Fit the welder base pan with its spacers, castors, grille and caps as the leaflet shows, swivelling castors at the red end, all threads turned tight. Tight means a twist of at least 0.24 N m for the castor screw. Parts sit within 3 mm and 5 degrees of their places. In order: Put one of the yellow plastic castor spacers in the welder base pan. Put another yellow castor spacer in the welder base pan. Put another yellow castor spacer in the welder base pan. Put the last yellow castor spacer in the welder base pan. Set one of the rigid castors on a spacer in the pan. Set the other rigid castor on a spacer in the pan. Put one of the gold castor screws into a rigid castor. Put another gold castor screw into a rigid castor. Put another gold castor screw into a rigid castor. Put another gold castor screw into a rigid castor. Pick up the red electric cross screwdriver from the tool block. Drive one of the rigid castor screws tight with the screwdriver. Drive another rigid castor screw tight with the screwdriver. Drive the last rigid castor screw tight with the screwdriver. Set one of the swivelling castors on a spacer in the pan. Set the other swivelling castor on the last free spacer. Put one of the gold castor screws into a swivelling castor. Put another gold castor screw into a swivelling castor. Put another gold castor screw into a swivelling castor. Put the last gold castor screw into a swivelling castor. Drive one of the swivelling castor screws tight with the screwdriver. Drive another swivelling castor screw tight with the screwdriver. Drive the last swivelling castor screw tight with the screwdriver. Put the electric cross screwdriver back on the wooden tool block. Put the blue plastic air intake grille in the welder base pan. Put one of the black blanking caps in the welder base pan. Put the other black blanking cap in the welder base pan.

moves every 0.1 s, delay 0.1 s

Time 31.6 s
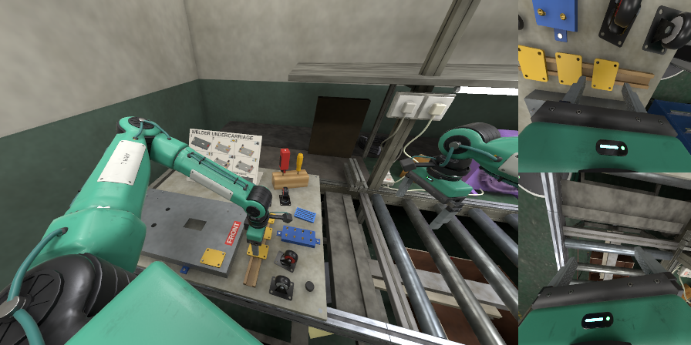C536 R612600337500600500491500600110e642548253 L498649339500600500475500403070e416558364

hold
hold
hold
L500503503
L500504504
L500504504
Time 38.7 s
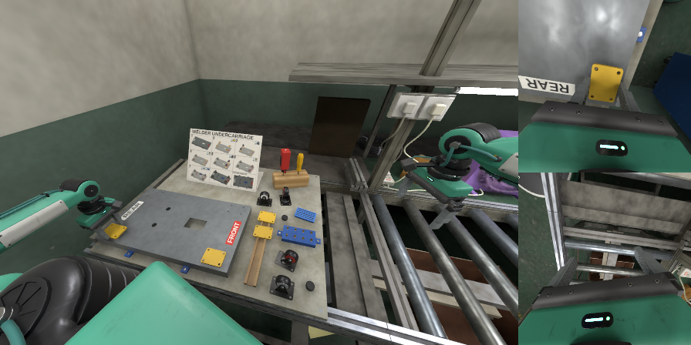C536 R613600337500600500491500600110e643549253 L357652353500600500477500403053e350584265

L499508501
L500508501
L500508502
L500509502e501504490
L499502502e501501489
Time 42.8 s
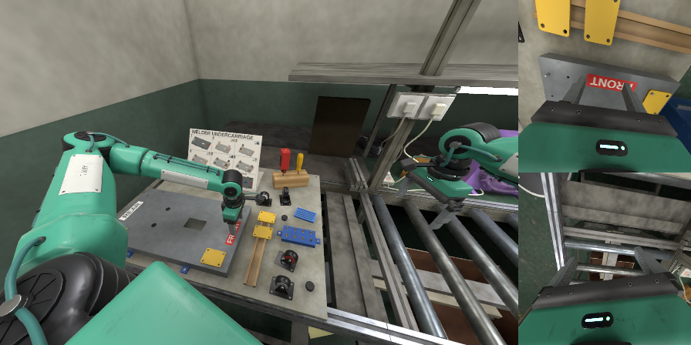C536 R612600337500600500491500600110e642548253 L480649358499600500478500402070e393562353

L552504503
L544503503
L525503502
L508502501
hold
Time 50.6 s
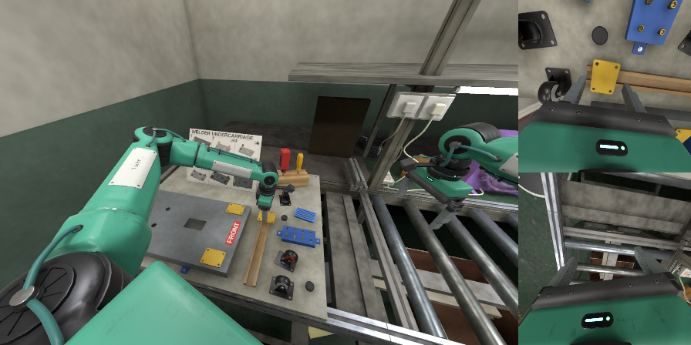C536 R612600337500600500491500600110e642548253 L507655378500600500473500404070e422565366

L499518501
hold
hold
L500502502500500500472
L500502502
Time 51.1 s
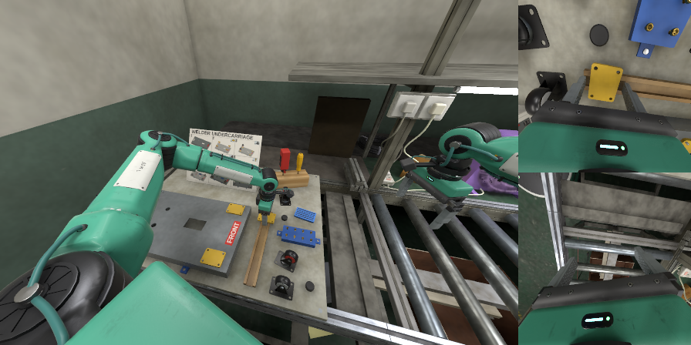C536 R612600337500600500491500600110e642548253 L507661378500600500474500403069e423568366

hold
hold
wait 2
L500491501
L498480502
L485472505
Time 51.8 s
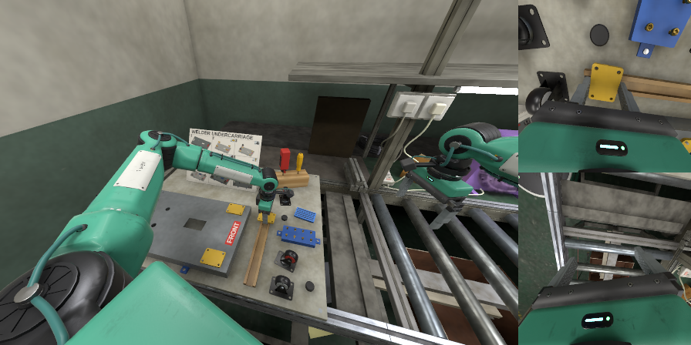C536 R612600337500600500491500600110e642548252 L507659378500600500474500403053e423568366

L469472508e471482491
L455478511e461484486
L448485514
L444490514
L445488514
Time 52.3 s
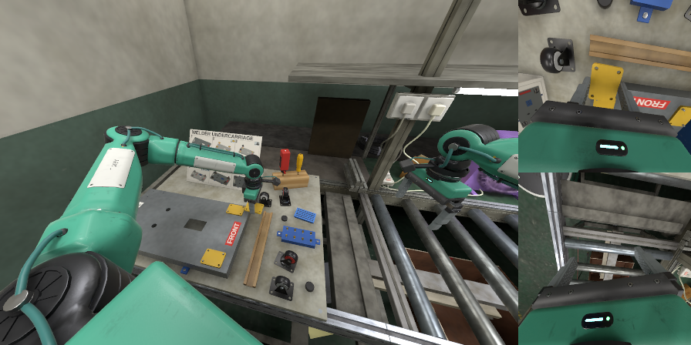C536 R612601337500600500491500600110e642549253 L493648381500600500474501403053e405563360

L446489513499499501500
L446489514
L445490514
L445492514
L444493515
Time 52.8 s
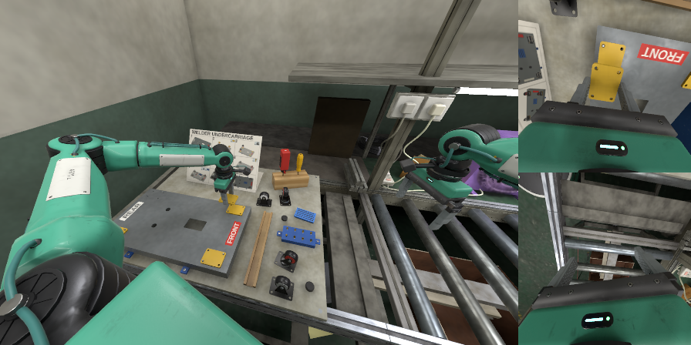C536 R612601337500600500491500600110e642549253 L462640388500600499475500403053e384563346

L445495514
L444497514500499501500
L444499514
L443501514
L444503514
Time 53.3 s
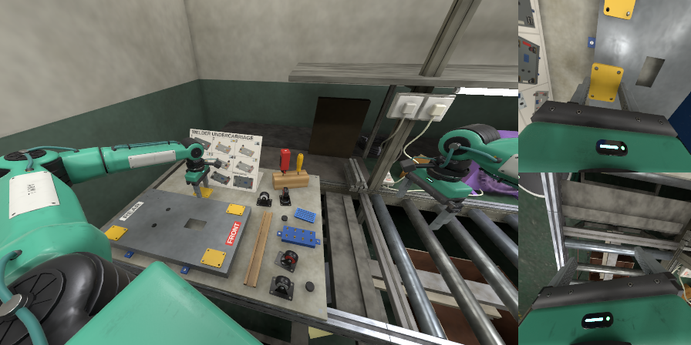C536 R612601337500600500491500600110e642549253 L433637394500600499476499403053e370566332

L444506515
L444508514500499500500
L444508514e486506478
L444508514e489507481
L445509514e491505484
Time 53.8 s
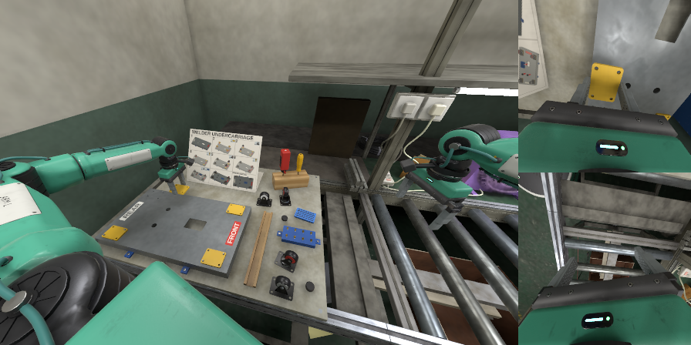C536 R612600337500600500491500600110e642549253 L404638400501600499476499403053e363567322

L445509514e493502487
L445510514e495501490
L446512514500499501500e497501493
L460520511
L475526508
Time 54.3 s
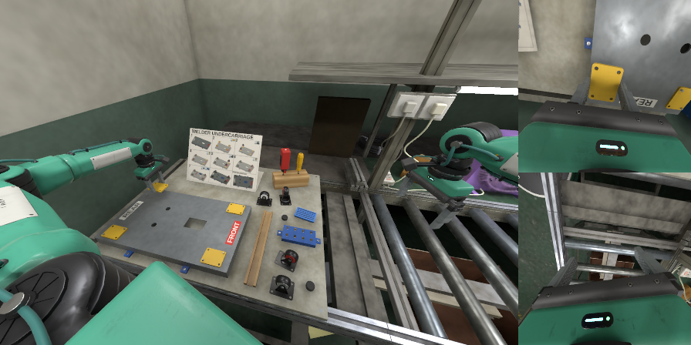C536 R613600337500600500491500600110e642548253 L379641406501600499477499403053e362568320

L489521504
hold
hold
hold
hold
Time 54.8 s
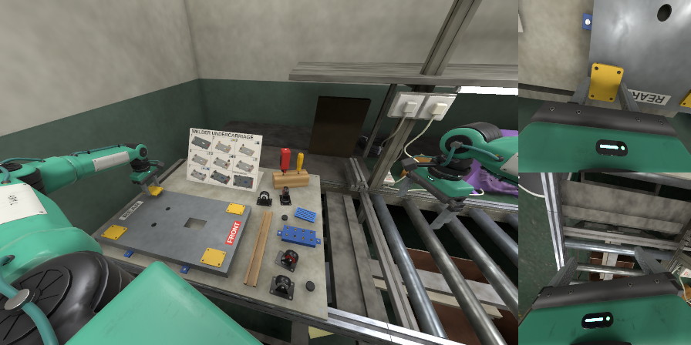C536 R613600337500600500491500600110e643548252 L369648408500600500477500403053e363568322

L500505503500500500500
L500508503
L500509502
L500509502
L500509502
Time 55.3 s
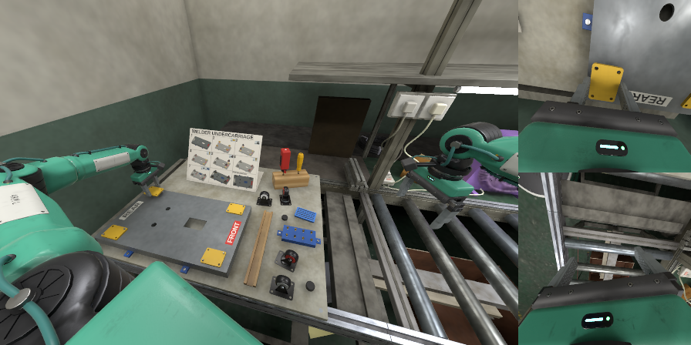C536 R613600337500600500491500600110e642548252 L369649408500600500477500403053e364568323

L499509502
L499508502
L500508502
L500509502
L499509501
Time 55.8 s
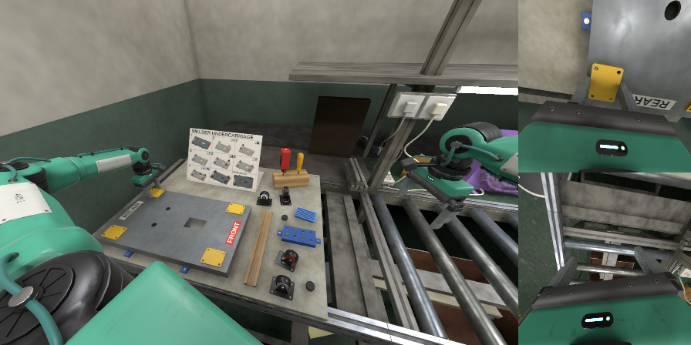C536 R613600337500600500491500600110e643548252 L370652408499600500477500403053e365568324

L499509501
L499510501500500500500
L499503502
hold
hold
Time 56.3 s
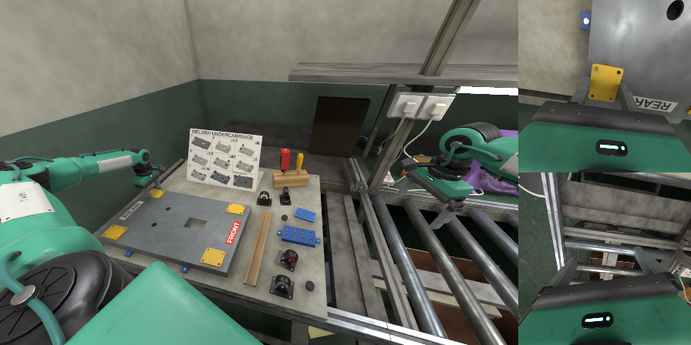C536 R613600337500600500491500600110e642548253 L369653408500600500477500403053e365568325

hold
hold
hold
L499503501500500500513
hold
hold
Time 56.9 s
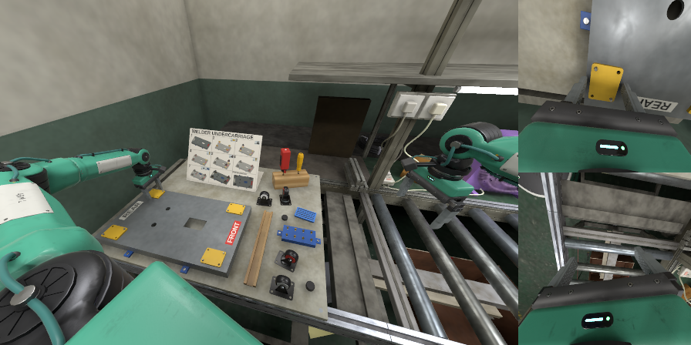C536 R613600337500600500491500600110e642548252 L369653408499600500477500403066e365568324

L500502502
L500499502
L500490502
L504481502
L519478501499499500500
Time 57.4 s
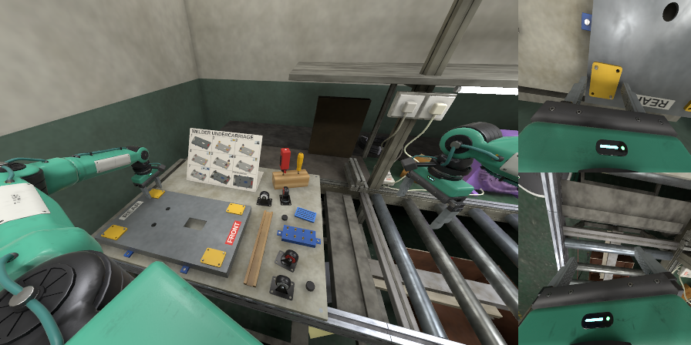C536 R613600337500600500491500600110e642548252 L370651408500600501477500403066e364568323

L536482501
L548491501500499500500
L553499500500499500504
L555503500
L556503500
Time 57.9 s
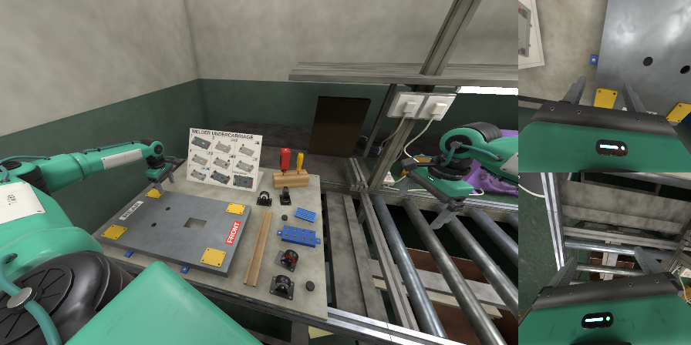C536 R613600337500600500491500600110e642548253 L391643408499600501479500402070e364567324

L556503500499499499500
L556503500
L555503500
Re505499490 L556503500500499499500e515495517
L556503500
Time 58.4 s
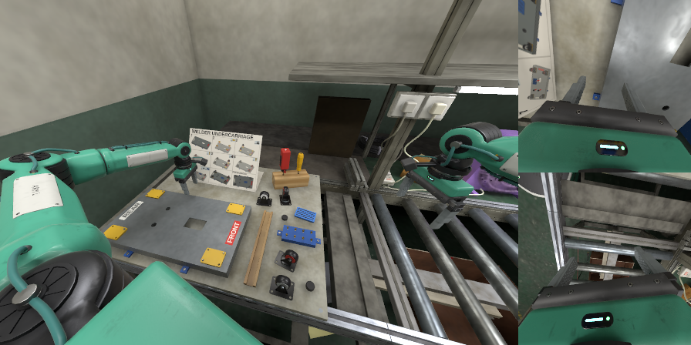C536 R612600337500600500491500600110e642548252 L420643407499600500480500402070e371567333

L556502500
L556504500499499500500
L556503500
L555502500500499499500e528495522
L556502500e529495522
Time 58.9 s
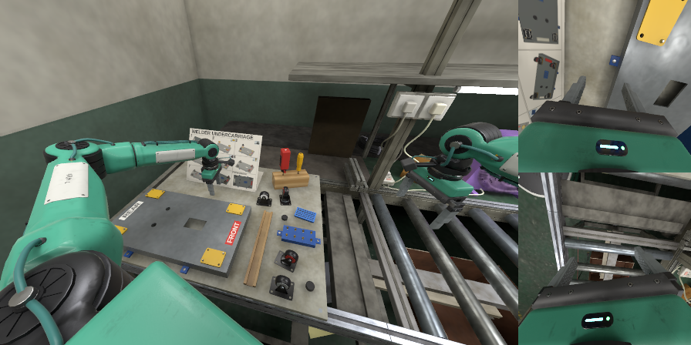C536 R612600337500600500491500600110e642548252 L447644406499600500482500402070e383566345

L556502500e534494523
L556503500500499500500
L556502500
L556503499
L556503500499499499500
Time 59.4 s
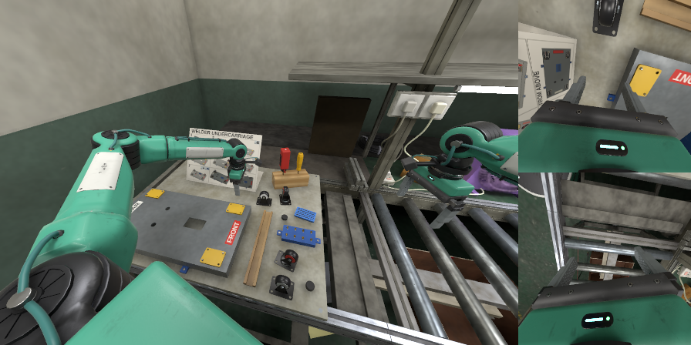C536 R612599337500600500491500600110e642548252 L479643406499600500483500401070e402564358

L555502500e542497516
L552503500e542497514
L544502500e538497511
L525503500500499500500
hold
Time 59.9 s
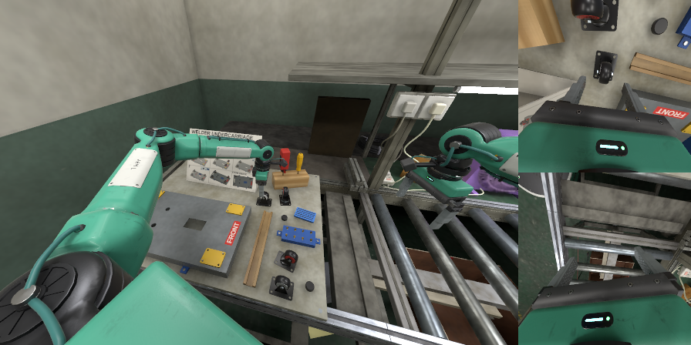C536 R612600337500600500491500600110e642548252 L503644405500600500484500401070e423566366

hold
L499501502
hold
hold
L501502502
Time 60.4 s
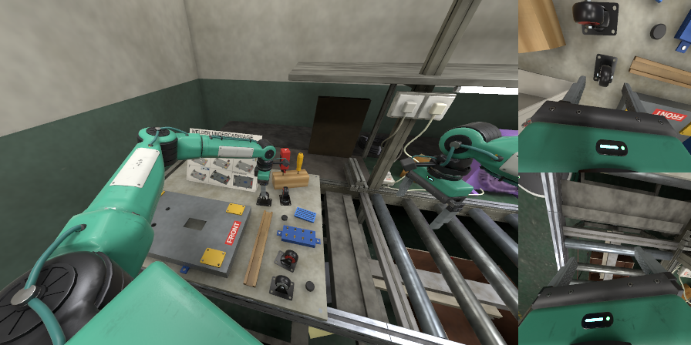C536 R612600337500600500491500600110e642548252 L505644405500600500485500401070e425566366

hold
hold
L500514501500501500500
L500526501
L500535501
L500536501
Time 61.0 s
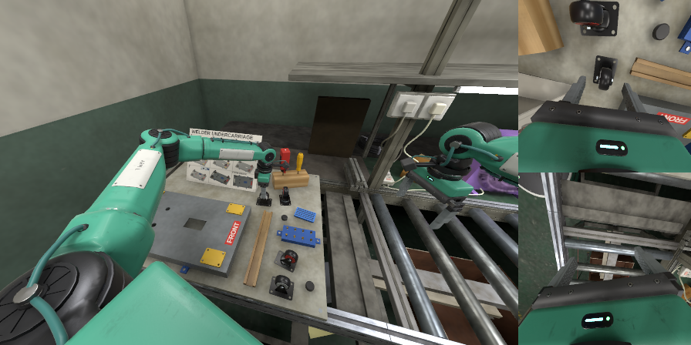C536 R612600337500600500491500600110e642548253 L505649405500600500484500401070e426568367

L500537501e508509501
L500532501
L500520501
hold
L500502502
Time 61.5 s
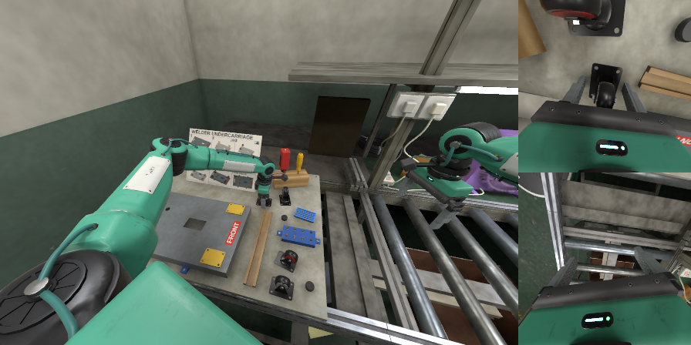C536 R612600337500600500491500600110e642548252 L505663405500600500484500401070e429575367

L500502502500500499472
hold
L500502501500500500500
hold
hold
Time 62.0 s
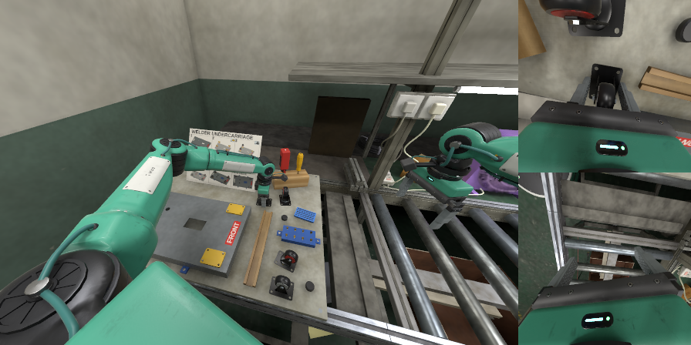C536 R612600337500600500491500600110e642548252 L505664405500600500484500401053e429575367

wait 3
L499503501
hold
hold
L499492502
L496481502
L483474503
L465475502500501500500
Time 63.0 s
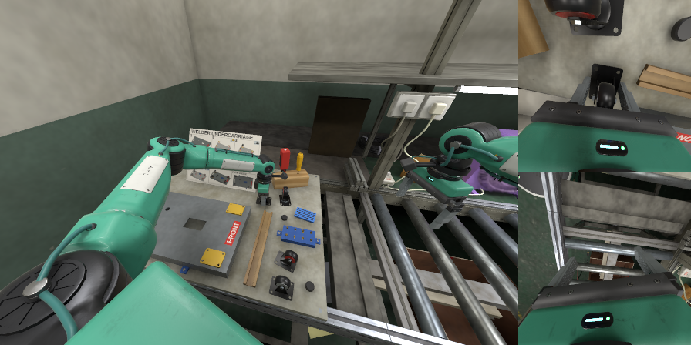C536 R612600337500600500491500600110e642548252 L504660405500600500484500401053e427573366

L451483503e456483488
L443491504
L442497504499501500500
L442497504
L442497503
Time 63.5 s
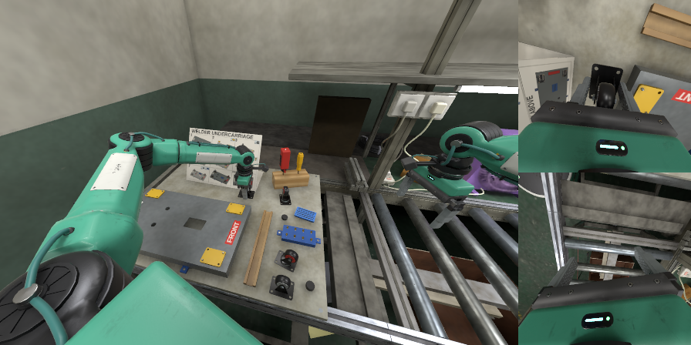C536 R612599337500600500491500600110e642548252 L480651405501600501483501401053e406567360

L441497503500501501500e458493477
L441497503e461493474
L441497504e463496473
L441497504499501500500e464499471
L441497503e466499471
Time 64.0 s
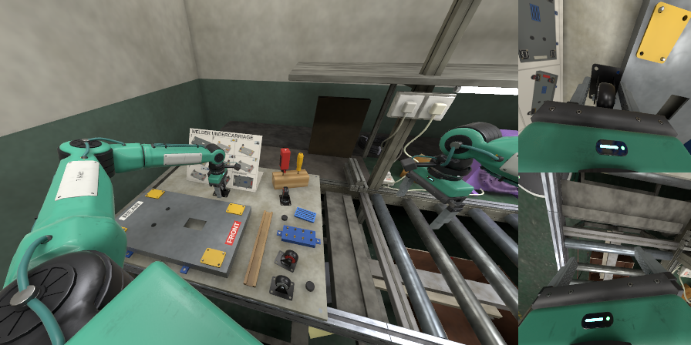C536 R612600337500600500491500600110e642548252 L450649406500600501482501402053e386567347

L440497503e468499470
L441497503500501501500e471499470
L441497504
L442497504500501500500
L441498503
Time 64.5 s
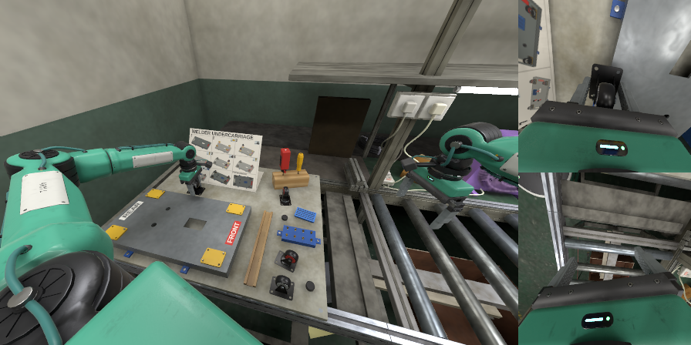C536 R612600337500600500491500600110e642548252 L420646407500600500480500402053e372567334

L440497503500501500500
L440497503
L441497504500501501500
L441498504
L444500503
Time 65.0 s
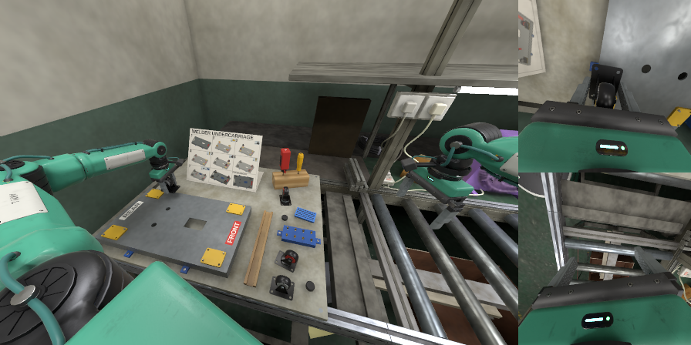C536 R613600337500600500491500600110e643548252 L389644407501600500478500402053e364567324

L455511503500501500500
L470521503
L486518502
hold
L499502502
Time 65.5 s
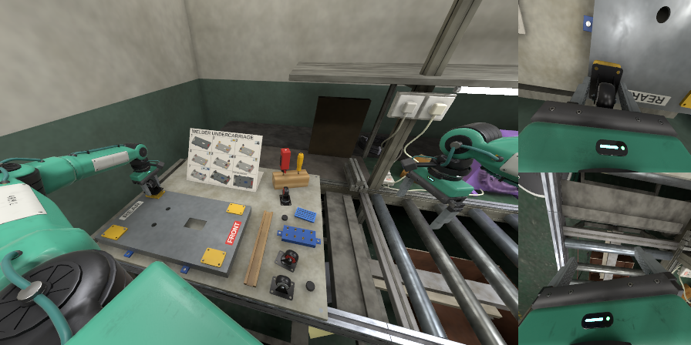C536 R613600337500600500491500600110e643548252 L370648408501600500477500403053e364568322

hold
hold
L500505502
L500508502
L500509502
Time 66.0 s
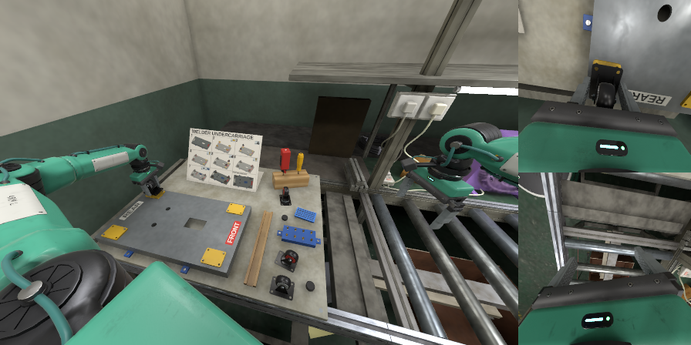C536 R613600337500600500491500600110e643548252 L370648408500600501477501403053e363568322

L499508502
L499508502
L500508502
L500509501
L500509501
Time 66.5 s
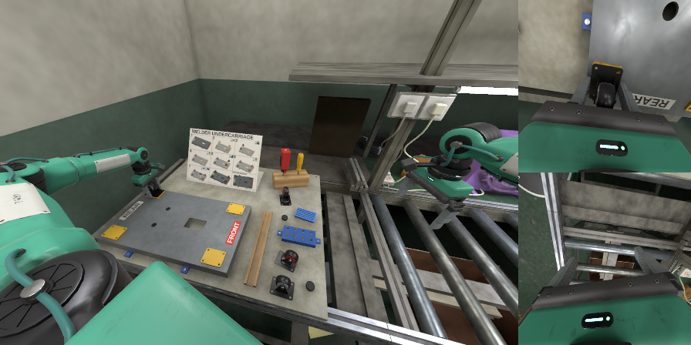C536 R613600337500600500491500600110e643548252 L370652408500600501477501403053e364568323

L499508502
L499502502
hold
hold
hold
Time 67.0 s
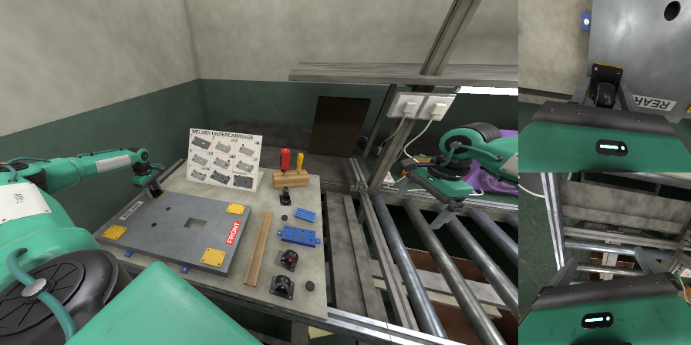C536 R613600337500600500491500600110e642548253 L369652408500600501477501403053e364568324

R500501501
hold
L500503502499500500513
hold
hold
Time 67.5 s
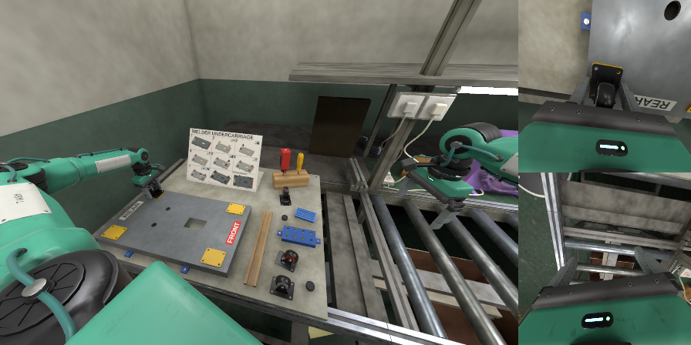C536 R613600337500600500491500600110e643548252 L370652408500600500477500403066e364568324

hold
L499498501
L499488501
L499477502
L499466502
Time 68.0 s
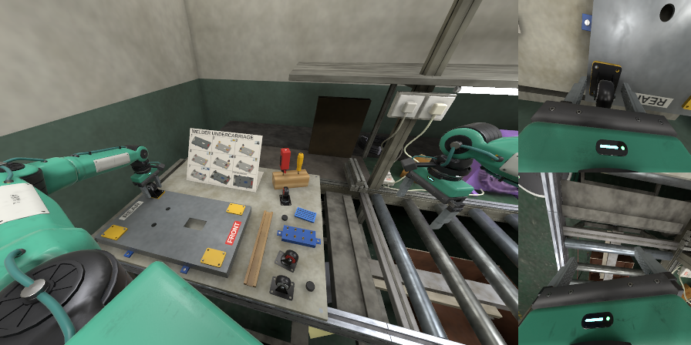C536 R613600337500600500491500600110e643548252 L370650408500600500477500403066e364568323

L505464498
L519471489
L533482480500501500500
L542494473
L547503469499501500504
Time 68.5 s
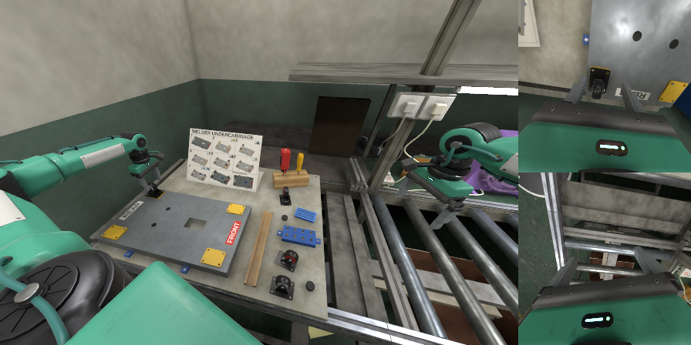C536 R613600337500600500491500600110e643548252 L377634403500600500477500403066e360567316

L548507469e492502480
L549507469e493502484
L549507469499501499500e495501487
L549506469e497500491
L550507468e498501495
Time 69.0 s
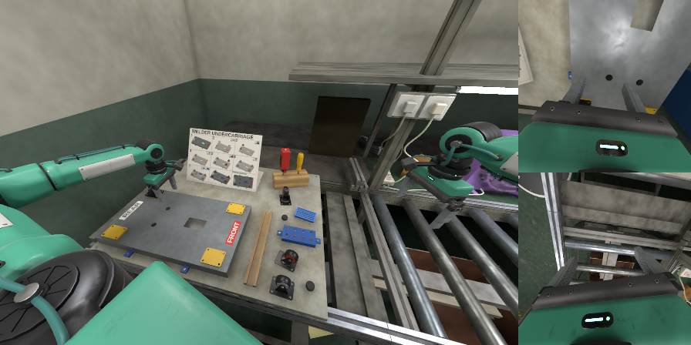C536 R612600337500600500491500600110e642548253 L404635385499600500475500403070e357567310

L549507468
L549507469499501499500
L549507469
L549507468
L549506468
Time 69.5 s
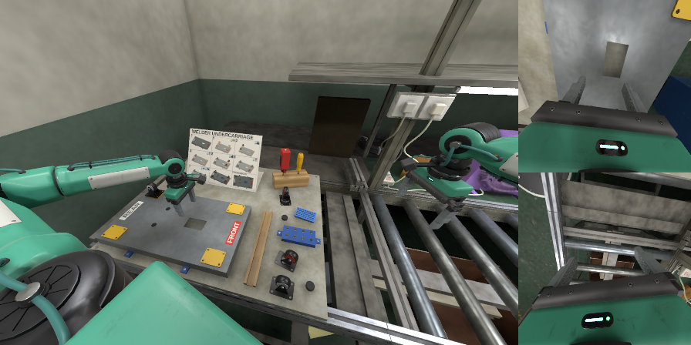C536 R612600337500600500491500600110e642548253 L430637368500600500474500403070e358567313

L548506469500501500500
L549506469
L549506469499501499500
L549506469499501499500
L548506469e533501542
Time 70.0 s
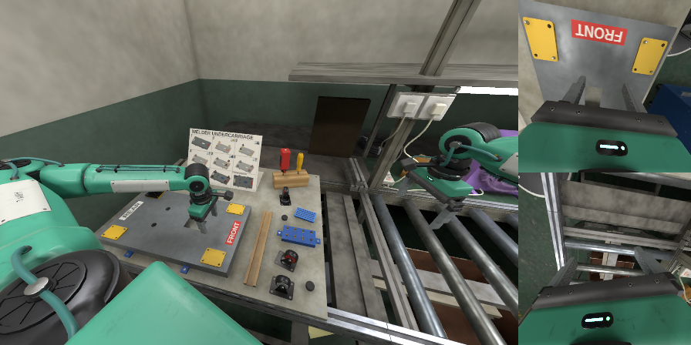C536 R612600337500600500491500600110e642548253 L455639351500600500473500404070e366568327

L548505468499501499500e540500544
L548505469
L548506468499501500500
L549505468
L549505468e571507543
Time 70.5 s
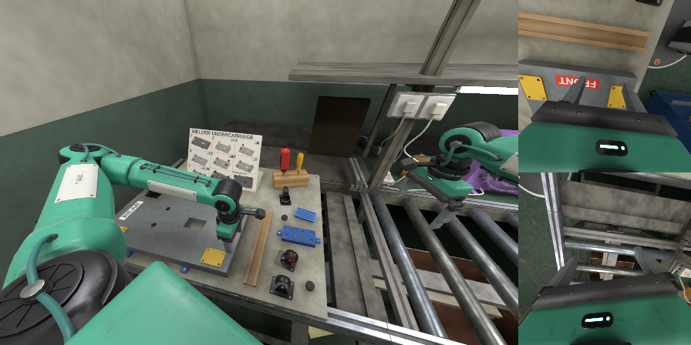C536 R612600337500600500491500600110e642548253 L480641335499600500472500404070e387569348

L549505468500501499500e577508538
L548506468e578508533
L547506469499501499500e581510525
L548505469
L546505470499501500500
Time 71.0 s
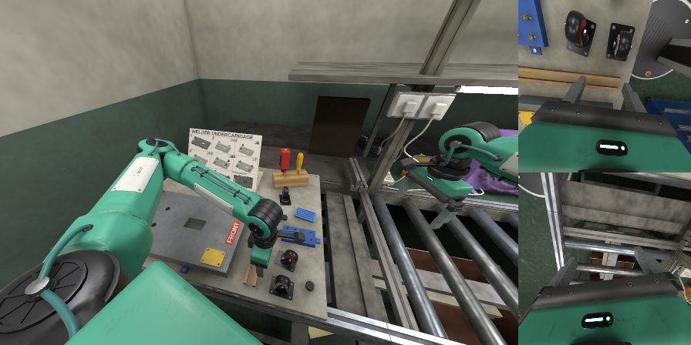C536 R612600337500600500491500600110e642548253 L505643318500600500471500404070e422574365

L538504475
L521503486
hold
hold
hold
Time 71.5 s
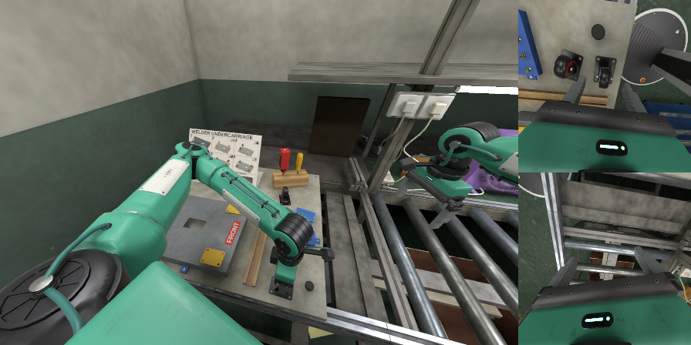C536 R612600337500600500491500600110e641548253 L518644309499600500470500405070e445578368

hold
L500513502500498500500
L499526502500497499500
L498534502
L499536502e512517497
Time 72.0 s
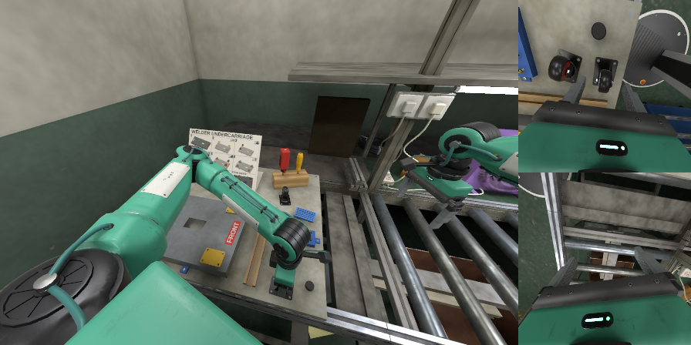C536 R612600337500600500491500600110e642548253 L518650309500600500472500404070e444581368

L500535502
L500531501
L499519501
L499508501
hold
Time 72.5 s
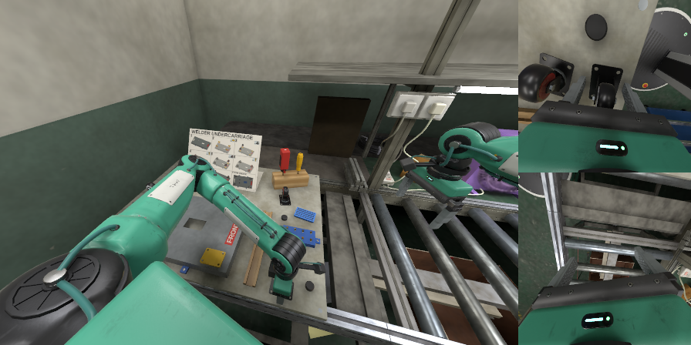C536 R612600337500600500491500600110e642548253 L518664309500600500472500404070e444589366

L500502502500500500472
hold
hold
hold
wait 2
L499491502
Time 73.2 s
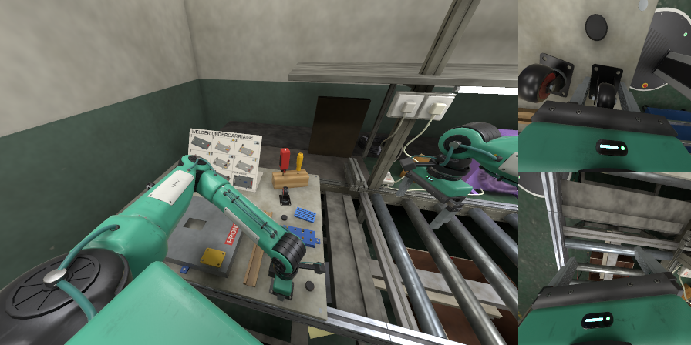C536 R612600337500600500491500600110e642548253 L518664309500600500472500404053e445589366

L497480503
L487471510
L474469519
L462473528500499500500
L456480532
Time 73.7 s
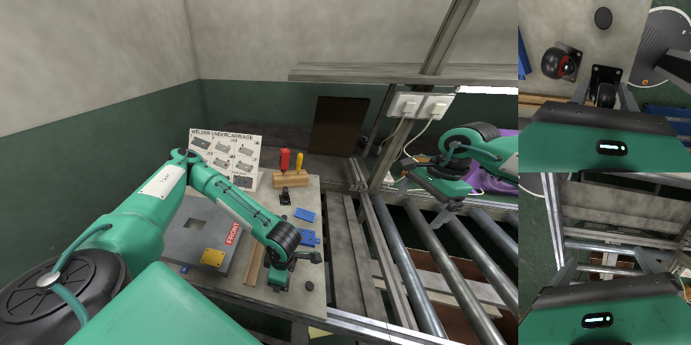C536 R612600337500600500491500600110e641548253 L512653313501600500472501404053e436582367

L453485533e442477487
L453486533
L452487531500499501500
L449488530
L447490527
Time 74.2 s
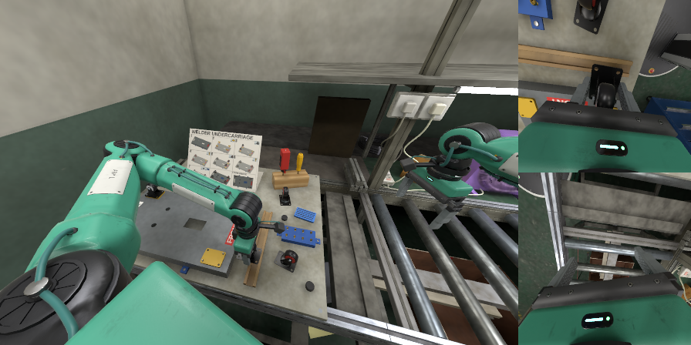C536 R612600337500600500491500600110e642548253 L489644328501600500474500404053e400571357

L446492525
L445495521
L444497519
L443499516500499501500
L442501513
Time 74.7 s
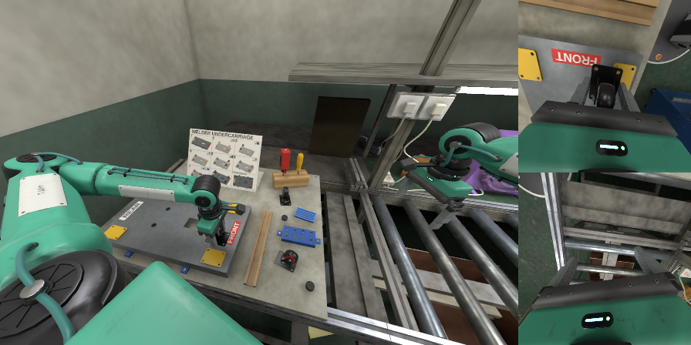C536 R612600337500600500491500600110e642548253 L461639340501600500474500403053e369568331

L442502511e467499438
L441503510e472502436
L441504509e477502438
L441504509e482499441
L442504508500499501500e486498445
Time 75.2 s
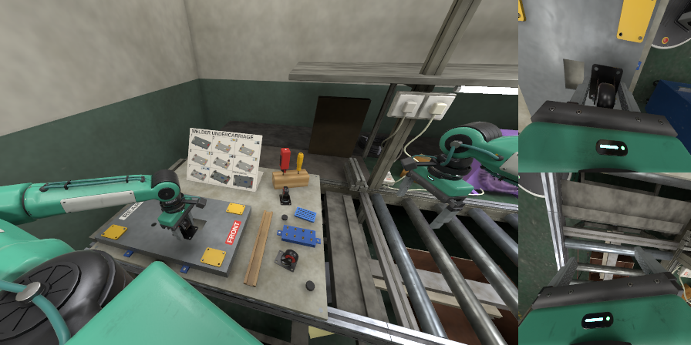C536 R612599337500600500491500600110e642548253 L431639345501600500475500403053e353567299

L442503509e490498449
L442503509e492497452
L441504509e495497457
L441504508e498496461
L441504509e498499466
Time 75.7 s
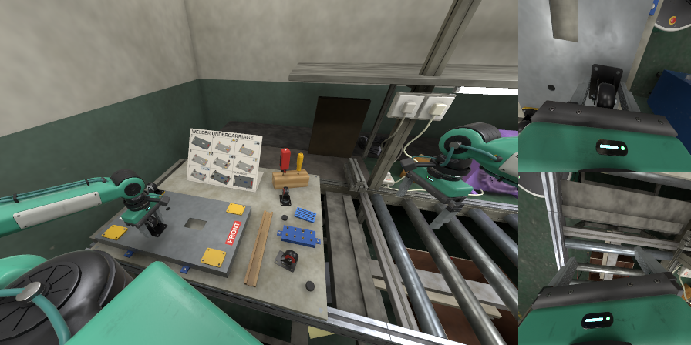C536 R612600337500600500491500600110e642548253 L401641348501600500476500403053e348566277

L441504509500499501500e499499470
L441504509e500499475
L441504508e501499479
L444506508e500499483
L457515507e499500489
